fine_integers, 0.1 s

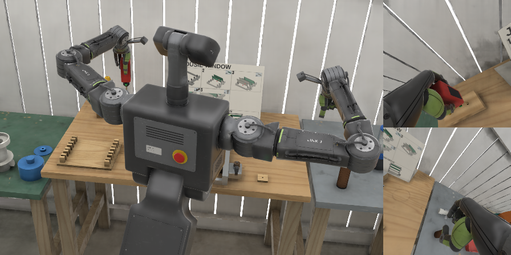R 420 -392 302, 0 0 -100, 100 -1 0, 10, tips 18 29 106, 18 65 108, 6 43 74, -10 40 66, -21 39 60. L 584 483 237, -1 0 -100, -92 -40 1, 36, tips 13 -21 124, 20 -72 125, 4 -73 125, -13 -69 122, -27 -69 109. Base. Camera -1128 -482 1134, 80 30 -52, 37 -93 3
42048,-39243,30162,22306,22122,110,955,1758,2947,10626,1773,6481,10790,645,4322,7413,-969,3985,6603,-2094,3917,5980,58434,48349,23654,26229,-17148,-143,3603,1327,-2149,12410,2013,-7235,12537,382,-7269,12501,-1289,-6853,12157,-2737,-6887,10902,0,0,0

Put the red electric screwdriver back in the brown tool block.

42032,-39241,30171,22304,22121,115,915,1758,2968,10628,1769,6460,10717,643,4323,7424,-974,3978,6593,-2066,3920,5995,58388,48354,23225,26227,-17149,-150,2101,1448,-5435,11319,2005,-5340,12033,409,-6357,12220,-1236,-6365,12037,-2732,-6946,10899,-19,11,0
